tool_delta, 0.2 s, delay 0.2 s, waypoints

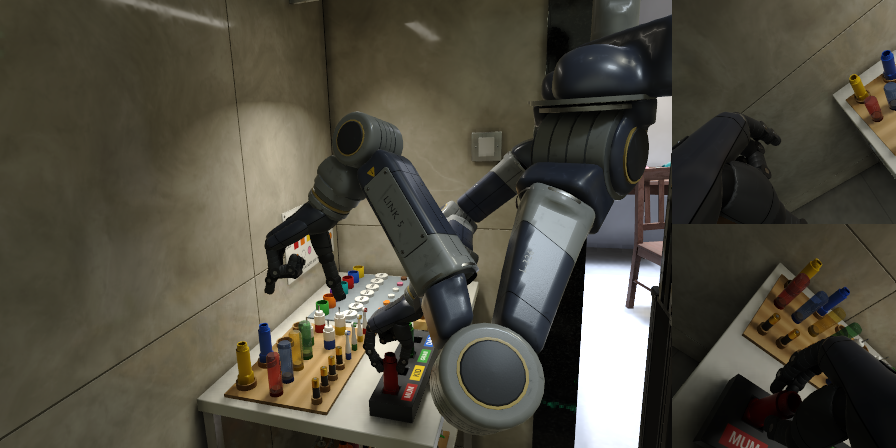R 72 458 800, 2 100 4, -93 0 38, 20, tips 15 28 124, 24 63 125, 6 64 126, -10 43 56, -22 42 51. L -63 244 650, 0 100 0, 93 0 -36, 67, tips 15 9 124, 15 -102 125, 6 -44 74, -10 -40 66, -21 -39 60. Base. Camera 545, -1 23 97, 100 6 0

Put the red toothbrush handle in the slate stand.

R499500492500500500509t500495500i500505500m500505500r500500500l501499500 L539446532500499501477t500487501i500522501m500500500r500500500l500500500 B500500500
